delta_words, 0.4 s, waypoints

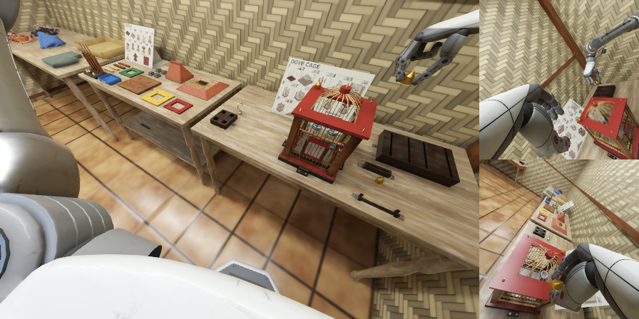R 459 189 451, 0 100 1, -63 0 78, 17, tips 15 31 134, 26 64 135, 6 64 136, -11 47 60. L 37 3 519, 31 94 13, -87 34 -35, 42, tips 14 -22 134, 25 -80 135, 7 -80 135, -11 -80 131. Base. Camera 584, 0 77 64, 100 0 0

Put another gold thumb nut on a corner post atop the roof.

R left 89 down 1 away 16 tipnear 1 ccw 29 close 15t500517495i498492498m500492497r500499500 L right 0 tipaway 0 open 1t500500500r500499500
